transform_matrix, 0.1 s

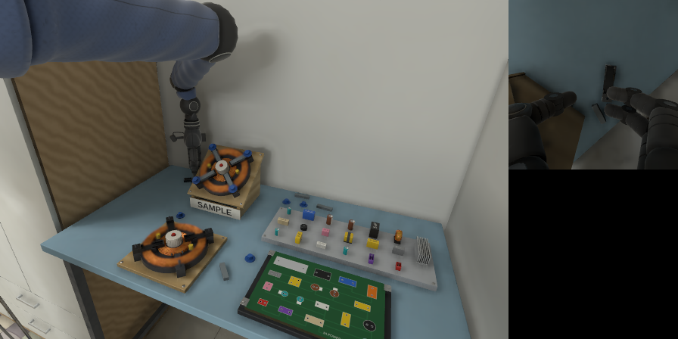R 854 75 61, -6 -5 -100, 73 68 -8, 46, tips 0 -39 165, 15 30 160, -15 29 160. Base. Camera 87 -697 583, 76 48 -44, 54 -84 1
matrix: -0.685 0.726 -0.061 0.854 0.728 0.683 -0.055 0.075 0.002 -0.082 -0.997 0.061; gripper: 0.046; thumb: 0.000 -0.039 0.165; index: 0.015 0.030 0.160; middle: -0.015 0.029 0.160
base: 0.000 0.000 0.000

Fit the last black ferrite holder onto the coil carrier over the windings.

matrix: -0.685 0.727 -0.046 0.863 0.729 0.684 -0.039 0.078 0.003 -0.061 -0.998 0.057; gripper: 0.036; thumb: 0.000 -0.031 0.159; index: 0.015 0.027 0.160; middle: -0.015 0.027 0.160
